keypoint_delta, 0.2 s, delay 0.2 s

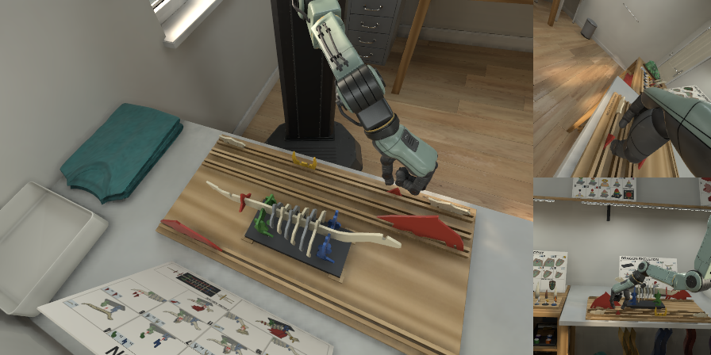R 235 582 327, -2 99 -15, 87 -5 -50, 15, tips 20 32 149, 21 81 150, 8 52 89, -14 49 80. Base. Camera 656, -12 84 53, 99 14 0

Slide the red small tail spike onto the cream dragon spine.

R499514500503499499496500503t500500500i500500500m500500500r500500500 B500500500
